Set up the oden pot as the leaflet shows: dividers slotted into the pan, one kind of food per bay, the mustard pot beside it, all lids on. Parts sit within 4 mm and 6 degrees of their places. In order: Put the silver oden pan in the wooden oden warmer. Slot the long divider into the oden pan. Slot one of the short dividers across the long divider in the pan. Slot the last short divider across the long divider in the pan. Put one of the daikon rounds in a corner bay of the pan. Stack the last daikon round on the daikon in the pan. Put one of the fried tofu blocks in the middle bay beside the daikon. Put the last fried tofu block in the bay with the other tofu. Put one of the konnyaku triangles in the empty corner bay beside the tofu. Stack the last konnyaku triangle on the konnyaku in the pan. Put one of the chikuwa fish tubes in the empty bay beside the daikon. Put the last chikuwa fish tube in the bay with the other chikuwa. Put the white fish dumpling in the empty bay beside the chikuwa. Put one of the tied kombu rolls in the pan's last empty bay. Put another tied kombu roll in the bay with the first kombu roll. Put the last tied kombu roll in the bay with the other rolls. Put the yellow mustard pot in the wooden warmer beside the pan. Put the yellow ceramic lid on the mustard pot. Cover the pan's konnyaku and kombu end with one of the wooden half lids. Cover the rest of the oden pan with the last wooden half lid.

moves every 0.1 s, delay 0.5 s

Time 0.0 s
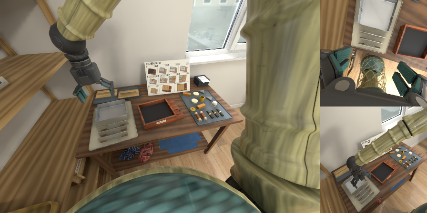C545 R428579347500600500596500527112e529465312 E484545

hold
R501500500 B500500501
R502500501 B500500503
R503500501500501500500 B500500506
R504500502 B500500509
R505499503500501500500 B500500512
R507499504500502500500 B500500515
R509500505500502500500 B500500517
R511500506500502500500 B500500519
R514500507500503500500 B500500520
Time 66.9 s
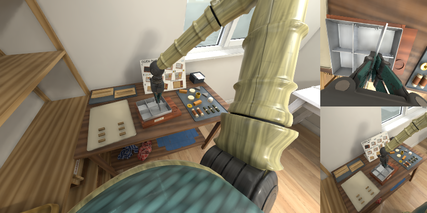C546 R494628394499600500597501524003e574489355 E467546

R501504500500493500500
R501505500500489500500
R500505500500489500500e506509506
R500505500500494500500
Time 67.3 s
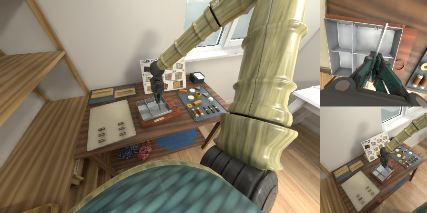C546 R494629394499600500597501524003e573489355 E467546

R500504500500498500500
R500504499
R499503499
R498501499
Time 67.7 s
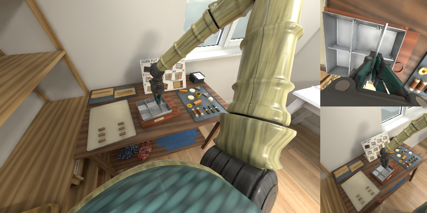C546 R495631394500600500595500532003e574491357 E467546

hold
R498501499
R498501499
R498501499
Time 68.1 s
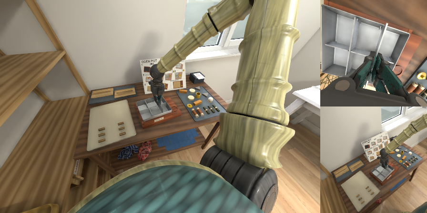C546 R495633394500600500592500540003e574493359 E467546

hold
R499500499
R500502499
R501504500
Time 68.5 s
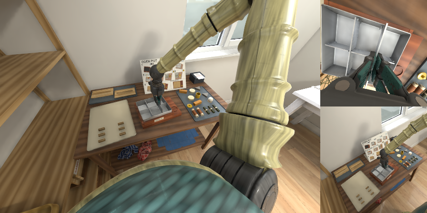C546 R494634394500600500592500540003e573492359 E467546

R501504501
R501504500
R500505499
R500505500
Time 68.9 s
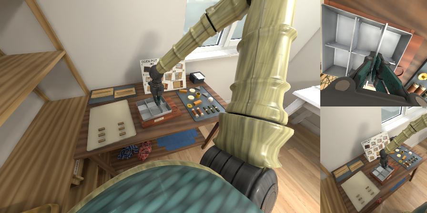C546 R494634394500600500592500540003e573493359 E467546

R500504500
R500505500
R500505500e499504503
R500505500e500504503
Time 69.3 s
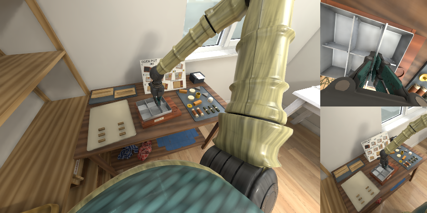C546 R494636394500600500592500540003e572493360 E467546

R500505499
R500505499
R500505500
R500505500
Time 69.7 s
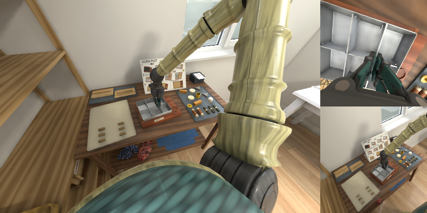C546 R494639394500600500592500540003e571494361 E467546

R500504500
hold
hold
R500501500500500500512
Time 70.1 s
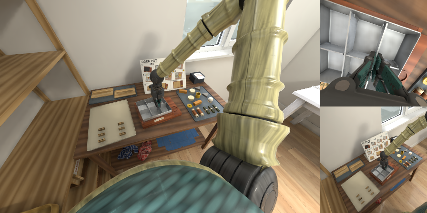C546 R494641394500600500592500540003e570495362 E467546

hold
hold
hold
R499495499
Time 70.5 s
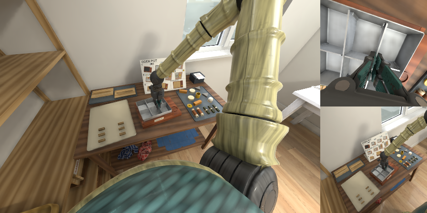C546 R494643394500600500592500540003e569496363 E467546

R499488499
R501479500e512493491
R502469501e519491486
R510470505500504500500e524492485
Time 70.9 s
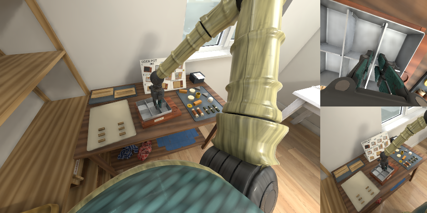C546 R495643394500600500592500540018e569496363 E467546

R526481514500509500500e528496486
R536493520500514500500e527500489
R537499521500516500500e523502492
R536500520500517499500e519502493
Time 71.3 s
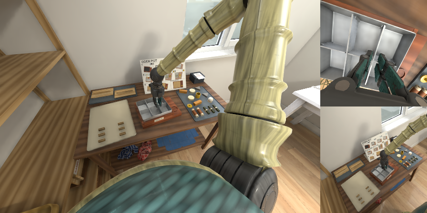C546 R495638394500600500592500540018e572494361 E467546

R535501519500518499500e516502493
R535501520500518499500e514501493
R536501520500518499500e513501493
R535500520500518499500e512501493
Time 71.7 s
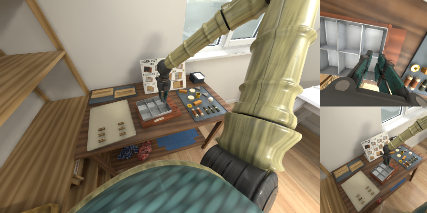C546 R507629401499600500597501525018e584492354 E467546

R534500519500517499500e511501494
R535500520501517499500e511501495
R535501519501518500500
R535500519500518500500
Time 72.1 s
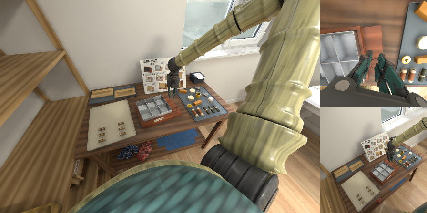C546 R523630410499600500600501498018e592494351 E467546

R535500520500517499500e507502497
R534500519500517499500e507504498
R535501519500517499500e507504499
R536503520500516499500e507506501
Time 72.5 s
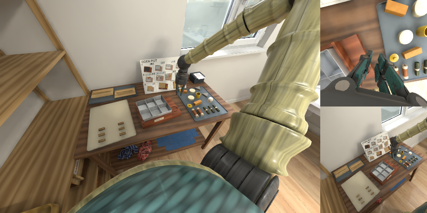C546 R539630418500600500596500471018e599495348 E467546

R534507519501512499500e507509503
R527511515501508500500
R515513508500504500500
R505511502500501499500
